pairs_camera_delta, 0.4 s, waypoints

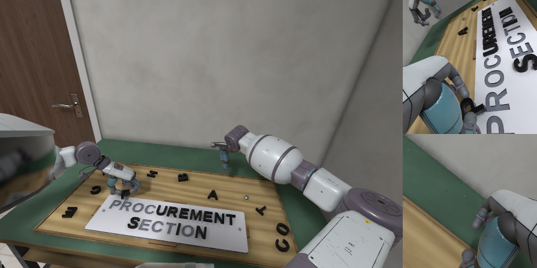R 114 159 951, -5 89 45, -2 -46 89, 26, tips 24 26 134, 25 91 135, 9 54 93. L -345 271 840, -5 89 46, -97 8 -25, 18, tips 24 -31 134, 26 -84 136, 9 -56 79. Base. Camera 689, 5 -89 -46

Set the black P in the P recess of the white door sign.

R: position x=+0 y=-1 z=+0 grip=+1 thumb thumb_x=+0 thumb_y=-1 thumb_z=+0 index index_x=+0 index_y=+0 index_z=+0 middle middle_x=+0 middle_y=+0 middle_z=+0 | L: position x=-34 y=+23 z=-28 rotation rx=-1.5 ry=+18.0 rz=+9.2 grip=-15 thumb thumb_x=+0 thumb_y=-4 thumb_z=-2 index index_x=+1 index_y=+5 index_z=-2 middle middle_x=+0 middle_y=+0 middle_z=+0 | base forward=+0 left=+0 turn_left=+0.0
